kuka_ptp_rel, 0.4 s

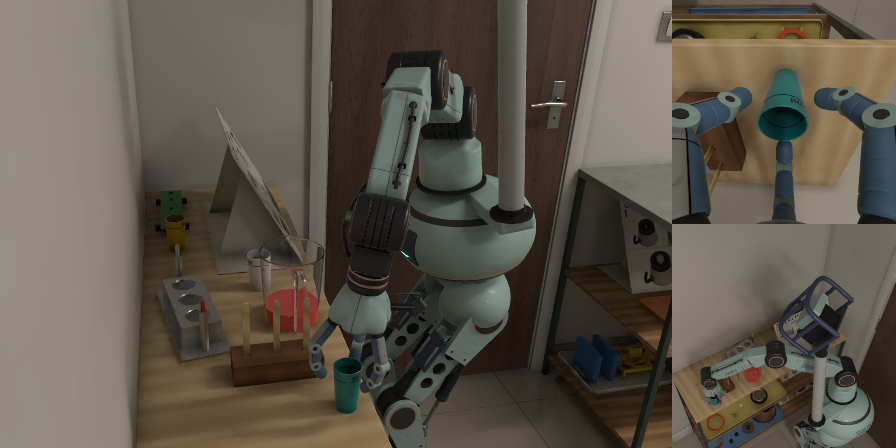R joints -60 58 57 -17 61 8, 342 569 72, 13 -4 -99, 50 87 3, 64, tips 0 -41 147, 34 19 146, -34 20 147. Torso joints 269. Base. Camera 576 1390 697, -22 -89 -41, -97 23 3

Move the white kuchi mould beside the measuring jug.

PTP_REL {A1 -0.10, A2 -0.80, A3 0.06, A4 0.11, A5 0.72, A6 -0.15}
GRIP(66.8)
